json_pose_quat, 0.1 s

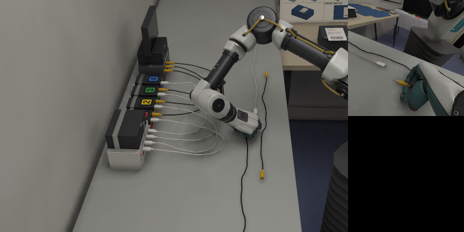R 279 -408 845, -23 -25 -94, -74 67 1, 0, tips 18 35 105, 19 56 107, 7 44 67, -10 40 59, -21 41 54. Base. Camera 1033 451 1815, -38 -69 -62, -84 54 -8
{"arm": {"position": [0.279, -0.408, 0.845], "rotation": [0.160, 0.401, -0.900, 0.068], "gripper": 0.000, "thumb": [0.018, 0.035, 0.105], "index": [0.019, 0.056, 0.107], "middle": [0.007, 0.044, 0.067], "ring": [-0.010, 0.040, 0.059], "little": [-0.021, 0.041, 0.054]}, "base": [0.000, 0.000, 0.000]}

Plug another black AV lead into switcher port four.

{"arm": {"position": [0.279, -0.409, 0.849], "thumb": [0.019, 0.048, 0.099], "index": [0.021, 0.044, 0.100], "middle": [0.007, 0.044, 0.066], "little": [-0.021, 0.040, 0.054]}}
